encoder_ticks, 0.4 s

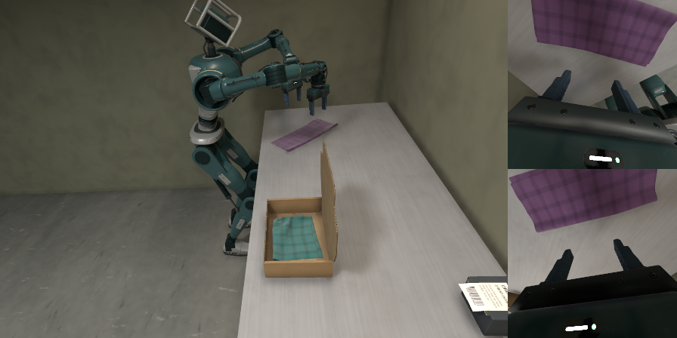R joints 106 20 -111 79 108 -78 -78, 527 -87 172, 0 0 -100, 74 67 0, 75. L joints 106 24 -105 106 101 -79 32, 409 52 171, 2 1 -100, -74 -67 -2, 75. Torso joints 385. Base. Camera 388 -1544 828, -12 82 -56, 99 7 -11
3252,2273,787,2942,3275,1159,1162,75,3253,2318,858,3257,3195,1152,2412,75,385,0,0,2048

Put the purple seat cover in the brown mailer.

3247,2264,793,2922,3276,1150,1129,75,3251,2313,863,3255,3202,1153,2433,75,385,0,0,2048
